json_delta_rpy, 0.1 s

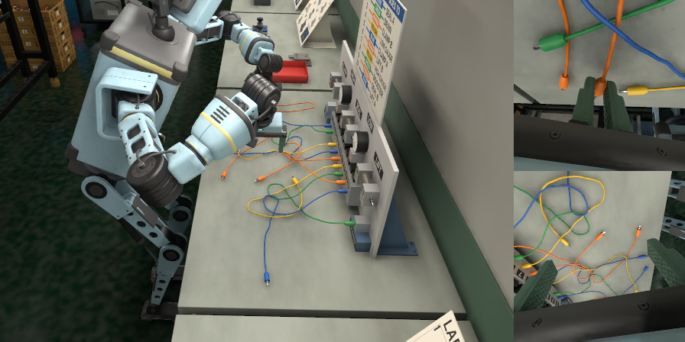R 405 -342 238, 0 34 -94, -100 0 0, 110. L 356 296 38, -47 18 -86, -37 -93 1, 12. Base. Camera 387 -1339 912, 1 80 -60, 100 0 2

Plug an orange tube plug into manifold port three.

{"left": {"position": {"x": 6.5, "y": -9.5, "z": 9.1}, "rotation": {"roll": 0.3, "pitch": -0.1, "yaw": 6.4}, "grip": 0.00}}
